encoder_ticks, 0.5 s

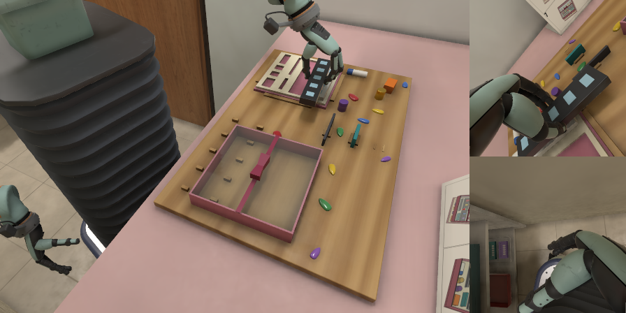R joints -28 13 -19 65 -143 1 -79, 135 -235 552, 67 57 -47, -5 -60 -80, 81, tips 13 -10 103, 18 89 104, 3 90 105. L joints 10 71 -31 121 47 -77 93, 401 368 883, 0 1 -100, -95 -30 0, 29, tips 14 -18 104, 17 -59 105, 3 -59 105. Torso joints 312. Base. Camera 661 -176 1255, -47 48 -74, 74 68 -2
1731,2192,1832,2788,418,2063,1153,81,13,-10,103,18,89,104,3,90,105,2163,2857,1696,3424,2585,1176,3101,29,14,-18,104,17,-59,105,3,-59,105,312,0,0,2048

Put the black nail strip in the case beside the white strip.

1730,2191,1834,2789,416,2065,1152,81,13,-10,103,18,89,104,3,90,105,1957,2986,1770,3444,2490,1374,3103,14,15,-38,99,17,-47,102,4,-53,103,312,0,0,2048
